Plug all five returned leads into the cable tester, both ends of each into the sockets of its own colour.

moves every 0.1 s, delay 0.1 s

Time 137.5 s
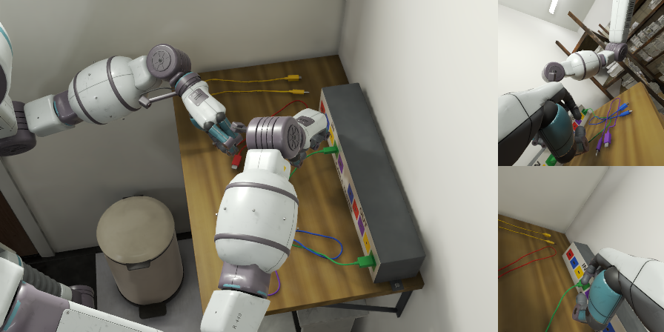C554 R532781460517598505559485579010t524537633i526580635m509554593e477755325 L483777456549576459461562568006t524461633i526423635m509445593e350792489

R496507555495488494500 L455497491
R496507555495488494500 L462498492
R496507555495488493500 L471498494
R497507556496488493500e502484549 L480499496
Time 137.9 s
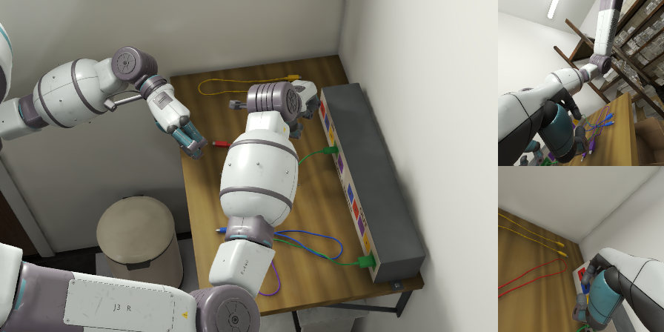C554 R531783483525597500543489590010t524537633i526580635m509554593e481750346 L466776453549576458461562568006t524461633i526423635m509445593e331789485

R496507556496487493500e502480548 L490500498
R496507555497487493500e507468547
R495508555497488493500e510456547 L500500500
R497507554497488492500e507451549
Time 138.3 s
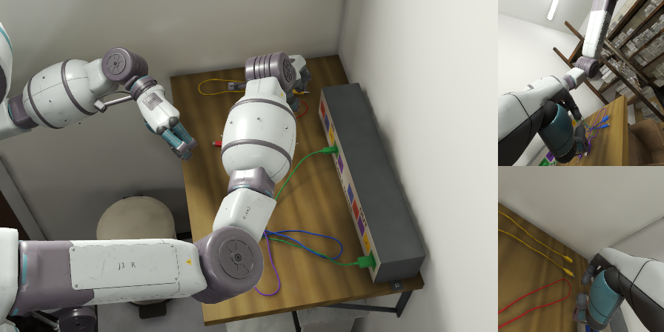C554 R530786506534594499525492597010t524537633i526580635m509554593e483740367 L462776452549576458461562568006t524461633i526423635m509445593e325788483

R496507554498488492500e494464552
R496507552498488493500e483480552
R496506543499490494500e480490544
R498505531500492496500
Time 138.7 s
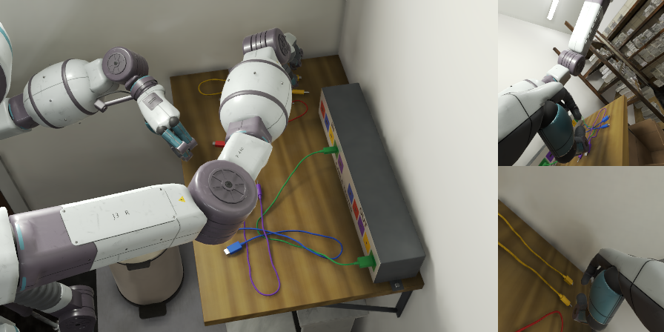C554 R530789528544590501507495600010t524537633i526580635m509554593e482725390 L462776452549576458461562568006t524461633i526423635m509445593e325787484

R500501516 L501499500500500499500
R500501505501499499500
L500500499
hold
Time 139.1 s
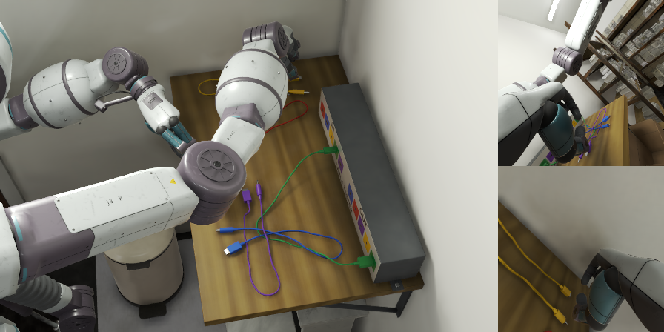C554 R530789535547588504502495600010t524537633i526580635m509554593e478723399 L462775452549576458462563568006t524461633i526423635m509445593e325788483

R500502500
R499510502500499500500
R498518504
R498522504500499500500
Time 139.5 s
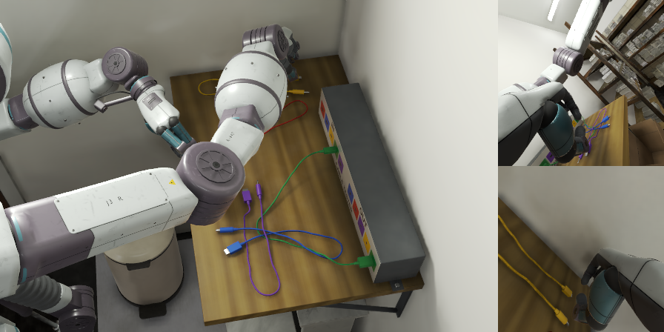C554 R530792535547588504501495600010t524537633i526580635m509554593e477724399 L462775452549576458462563568006t524461633i526423635m509445593e325787483

R499520503500499500500
R499518501
R499515501
R500511501
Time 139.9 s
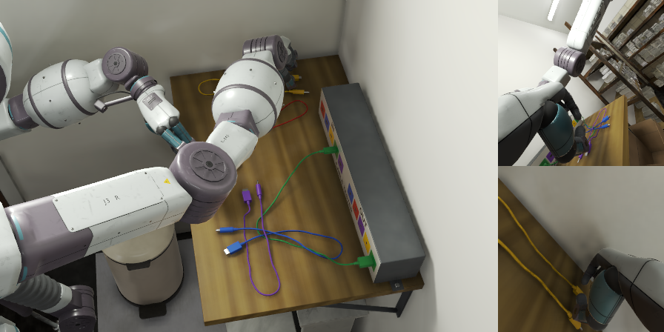C554 R529800536547588504500495600010t524537633i526580635m509554593e473728402 L462775452549576458462563568006t524461633i526423635m509445593e325788483

R500508500
R500505500
hold
Rt501500500
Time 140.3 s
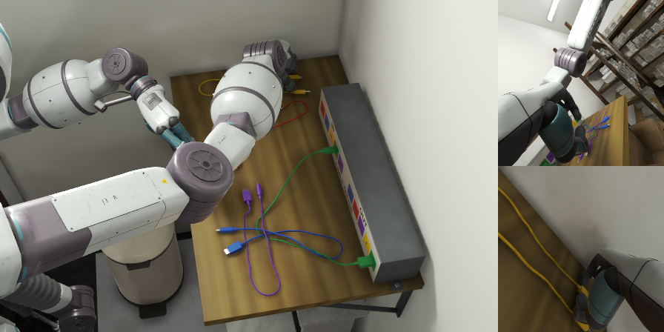C554 R529803536547588504500495600010t524537633i526580635m509554593e472729403 L462775452549576458462563568006t524461633i526423635m509445593e325787483

hold
hold
R500502500
hold
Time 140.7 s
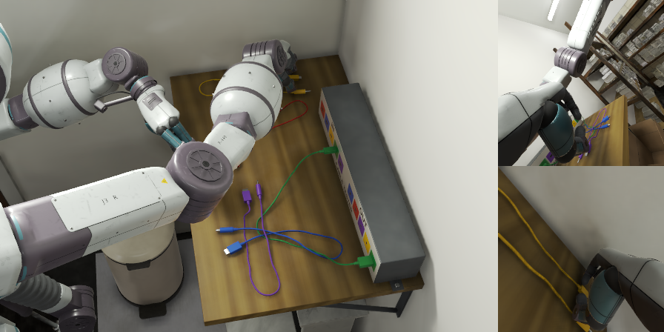C554 R529803536547588504500495600010t524537633i526580635m509554593e472729403 L462775452549576458462563568006t524461633i526423635m509445593e325787483

hold
R501502500
hold
hold
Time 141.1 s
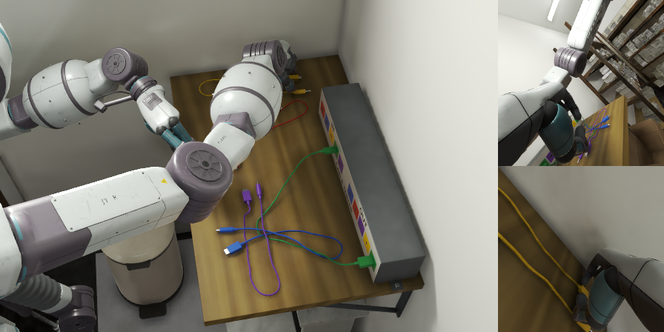C554 R529803536547588504500495600010t524537633i526580635m509554593e471729403 L462775452549576458462563568006t524461633i526423635m509445593e325787483

hold
Rt502499501
hold
Ri500500501
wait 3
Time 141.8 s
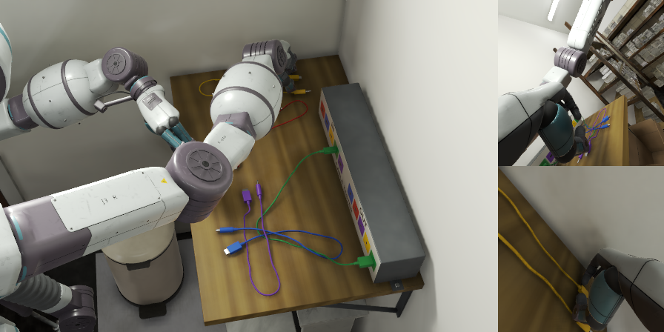C554 R529803536547588504500495600010t524537633i526580635m509554593e471729404 L462775452549576458462563568006t524461633i526423635m509445593e325788483

hold
hold
Ri500501500
hold
hold
hold
Ri499500500
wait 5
Rt501499501i500499500
hold
hold
hold
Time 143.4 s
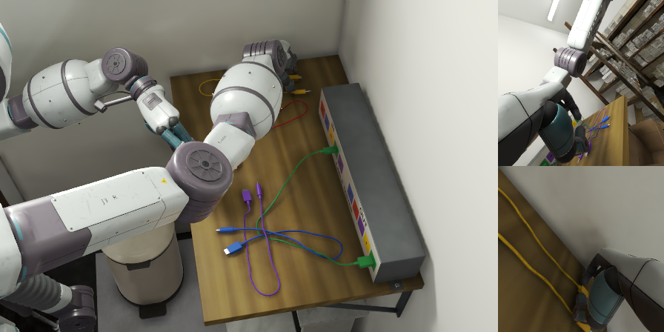C554 R529803536547588504500495600010t524537633i526580635m509554593e471729404 L462775452549576458462563568006t524461633i526423635m509445593e325788483

hold
hold
R501501500i500499500
Rt500503500i500496500
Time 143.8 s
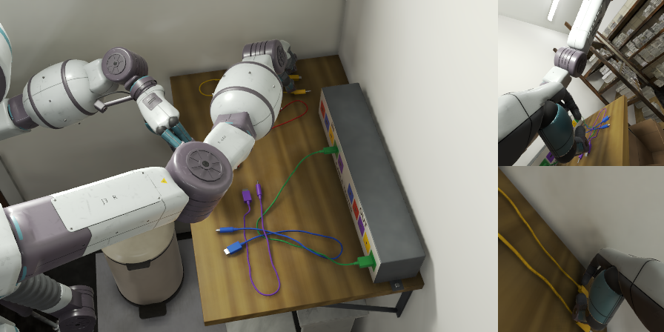C554 R529803536547588504500495600010t524537633i526579635m509554593e471729404 L462775452549576458462563568006t524461633i526423635m509445593e325788483

R501502499t500504500i501495500
R500503499t500504500i501495500
Rt500503500i501495500
R501503500t500503500i500495500
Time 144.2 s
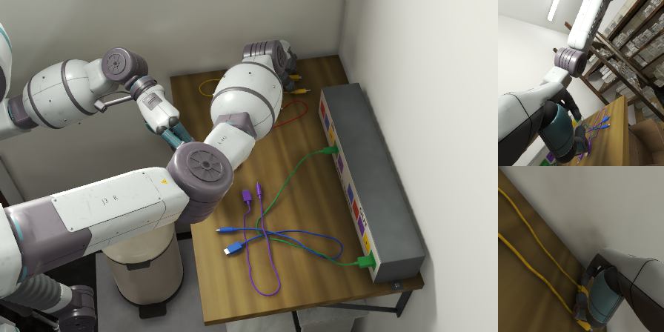C554 R529803536547588504500495600004t524540633i527575635m509554593e472729403 L462775452549576458462563568006t524461633i526423635m509445593e325788483

Rt500503500i500495500
R500502499t500500499i500499499
R497496498t501504498i501496498m500500497
R493487497t502508495i502492495m500499496
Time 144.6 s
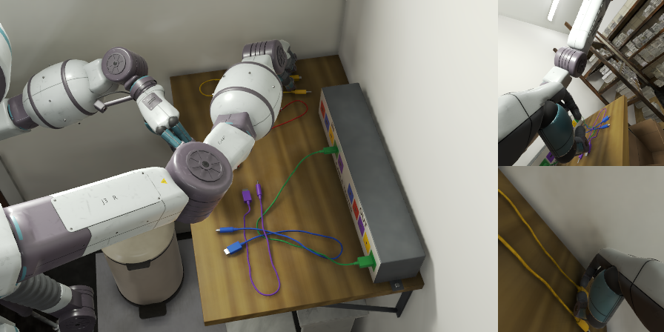C554 R529803536547588504500495600001t524541634i527572635m509554593e472729403 L462775452549576458462563568006t524461633i526423635m509445593e325787483

R489475495500499500500t501508496i501492496e517490484
R485469489500498500500t501505498i501495498m500500496
R482468479499498499500m500500496
R481469469499498499500t500506499i501494498m500500496
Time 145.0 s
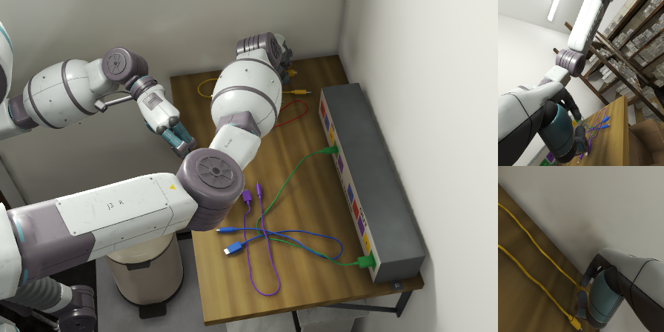C554 R525794534547588505499495600000t524542632i527572635m509554588e478727396 L462775452549576458462563568006t524461633i526423635m509445593e325788483

R488476459499498500500t501507498i501493497m500500496
R497484452499497500500t501508497i501492496m500500496e524496448
R505492448499497500500t501509496i502491495m500500496e522496447
R510495447499497500500t501510496i502490495m500500497e519495447
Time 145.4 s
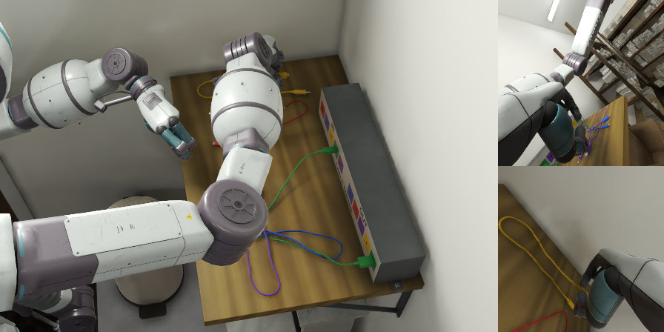C554 R519784519549587506496495600000t524542633i527572635m509554583e487725377 L462775452550576458462563568006t524461633i526423635m509445593e325788483

R513499448m500501497e516496448
R516499449499498500500i502489494
R518502450499497500500t502511495m500502499
R521504452499497500500
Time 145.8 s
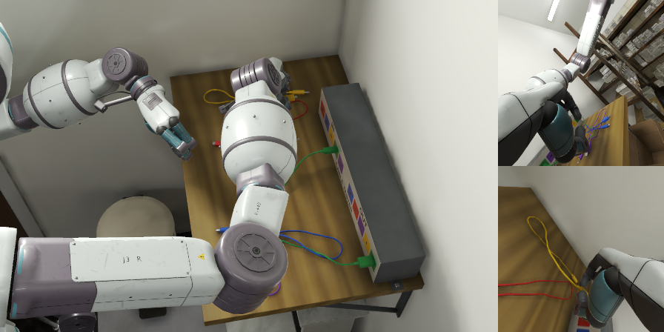C554 R523782498550587507492496600000t524543633i527572635m509555579e494724355 L462775452549576458462563568006t524461633i526423635m509445593e325788483

R523508458499498500500
R523512467499498500500
R521515479t501507497i501492496m500500499
R519515488t500504499i500494498e501497493
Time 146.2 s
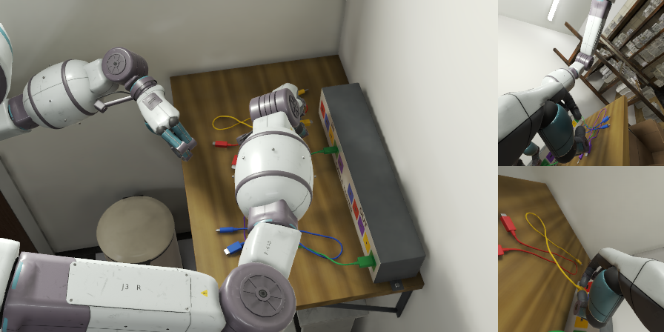C554 R532785480550586509488497599001t524543633i528571635m509556579e495723339 L462775452549576458462563568006t524461633i526423635m509445593e325788483

R515514494
R512509498
R505506500t501505498
R502502500
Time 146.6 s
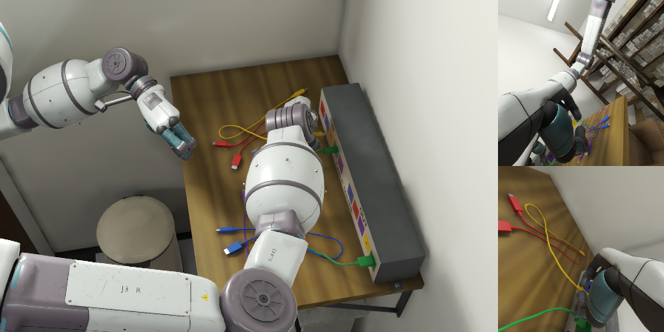C554 R538790476550586509488497599001t524542633i527571636m509556578e495722337 L462775452549576458462563568006t524461633i526423635m509445593e325788483

hold
hold
R504502501500500506500
R508503502501500510500
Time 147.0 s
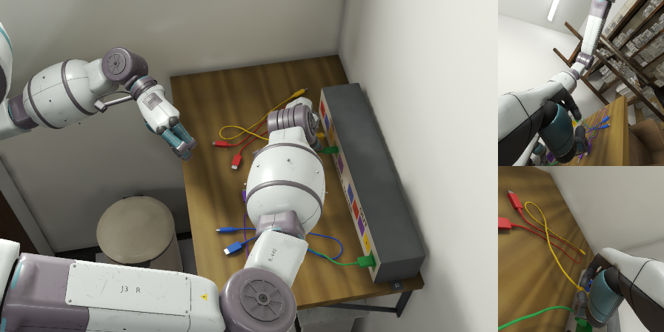C554 R539791476549587509488497599001t524542633i527571636m509556578e495723337 L462775452549576458462563568006t524461633i526423635m509445593e325788483

R510502502501500508500i501494497
R506501501
R504499501
R503499501
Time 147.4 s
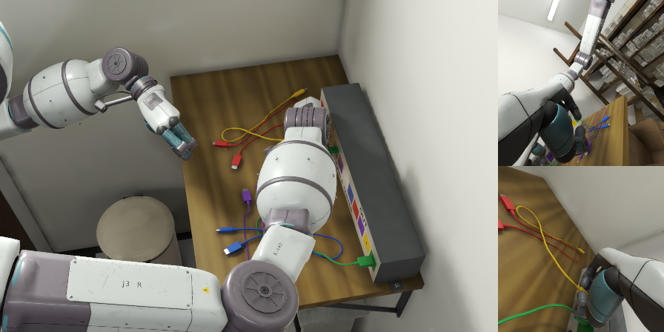C554 R542792477541591510488495599001t524542633i527571636m509556578e496721339 L462775452549576458462563568006t524461633i526423635m509445593e325788483

R503500501
R503501500
hold
R502501500t500507497i501493496
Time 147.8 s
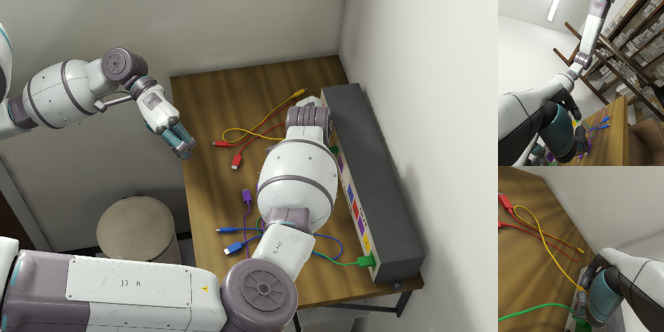C554 R542792477541591510488495599001t524542633i527571636m509556578e496720340 L462775452549576458462563568006t524461633i526423635m509445593e325788483

Rt501508497i502492496
Rt501509496i502491495
Rt501511495i502489494
R502501499500500501500
